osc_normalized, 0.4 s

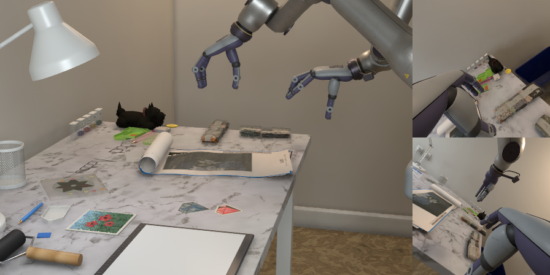R 530 18 851, 37 25 -90, 74 50 45, 106, tips 16 -12 136, 28 115 137, 5 116 138, -18 116 134. L 708 210 915, 0 0 -100, -85 -53 0, 76, tips 17 -5 137, 27 -97 138, 5 -98 138, -16 -98 134. Camera -645 1591 1284, 69 -68 -26, -70 -71 0

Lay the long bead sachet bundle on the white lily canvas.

[0.000, 0.000, 0.000, 0.000, 0.000, 0.000, -1.00, 0.000, 0.000, 0.000, 0.000, 0.000, 0.000, 0.000, 0.000, 0.000, 0.000, 0.000, 0.000, 0.267, -0.232, -0.369, 0.000, 0.000, 0.000, -0.46, 0.000, 0.000, 0.000, 0.000, 0.000, 0.000, 0.000, 0.000, 0.000, 0.000, 0.000, 0.000]
